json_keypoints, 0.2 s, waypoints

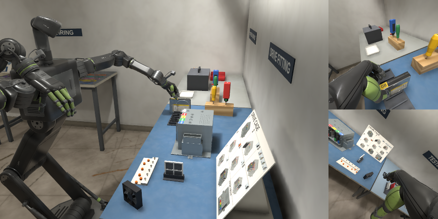R 310 -366 380, 0 0 -100, 100 0 0, 96, tips 15 -12 123, 21 106 124, 4 106 125, -13 107 122, -28 104 102. L 551 577 125, 45 -1 -89, -7 -100 -2, 34, tips 15 -22 124, 21 -71 126, 4 -71 125, -12 -72 122, -28 -74 109. Base. Camera 828 -1040 676, -21 91 -37, 98 21 -3
{"right": {"points": [309.6, -366.2, 500.1, 251.5, -366.1, 380.1, 367.5, -366.1, 380.0], "thumb": [14.9, -12.0, 123.1], "index": [21.1, 105.6, 124.2], "middle": [3.9, 106.3, 125.3], "ring": [-12.5, 106.7, 121.6], "little": [-28.2, 104.3, 102.2]}, "left": {"points": [496.8, 578.6, 231.5, 549.2, 550.1, 123.9, 553.2, 603.9, 125.1], "thumb": [15.2, -22.3, 123.9], "index": [20.9, -71.2, 125.6], "middle": [4.0, -71.3, 125.3], "ring": [-12.4, -71.9, 121.9], "little": [-27.8, -73.9, 109.0]}, "base": [0.0, 0.0, 0.000]}

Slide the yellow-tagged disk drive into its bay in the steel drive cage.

{"right": {"points": [310.5, -366.6, 499.8, 252.3, -366.3, 379.9, 368.3, -366.3, 379.7]}, "left": {"points": [509.7, 578.0, 209.3, 562.2, 549.5, 101.7, 566.2, 603.5, 103.0], "thumb": [15.3, -22.1, 123.9], "little": [-27.0, -73.8, 109.0]}, "base": [0.0, 0.1, 0.000]}
